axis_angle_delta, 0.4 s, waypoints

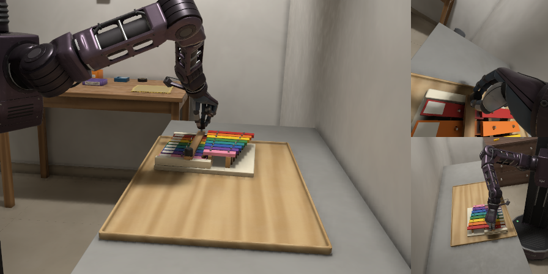R 550 -251 76, 0 1 -100, 100 2 0, 16, tips 11 25 104, 20 52 105, 5 53 105, -9 36 47, -18 35 43. Base. Camera -532 -981 401, 80 53 -27, 56 -83 4

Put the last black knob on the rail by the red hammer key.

position: 0.0 0.0 -0.8; gripper: 0.0; thumb: 0.0 0.8 -0.2; index: -0.1 -0.3 -0.1; middle: 0.0 -0.4 -0.2; ring: 0.0 0.0 0.1; little: 0.0 0.0 0.0
base: 0.0 0.0 0.0
